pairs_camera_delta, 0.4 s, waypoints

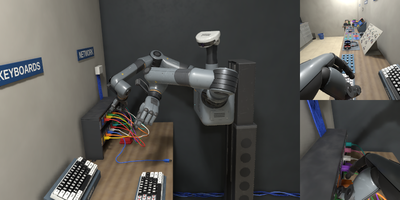R -221 73 1655, -50 82 28, 34 -12 93, 14, tips 30 24 121, 25 66 125, 6 44 75, -13 40 67. L -49 106 1143, -49 87 10, -21 -23 95, 9, tips 25 -29 124, 25 -65 124, 6 -43 75, -13 -40 67. Base. Camera 674, -5 -97 -25

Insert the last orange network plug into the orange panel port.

R: position x=-3 y=+0 z=-1 rotation rx=-0.1 ry=+0.0 rz=+0.4 grip=-1 thumb thumb_x=-12 thumb_y=+0 thumb_z=+4 index index_x=+0 index_y=-2 index_z=+0 middle middle_x=+0 middle_y=+0 middle_z=+0 ring ring_x=+0 ring_y=+0 ring_z=+0 | L: position x=-1 y=+1 z=+0 thumb thumb_x=+0 thumb_y=+0 thumb_z=+0 index index_x=+0 index_y=-1 index_z=+0 ring ring_x=+0 ring_y=+0 ring_z=+0 | base forward=+0 left=+0 turn_left=+0.0
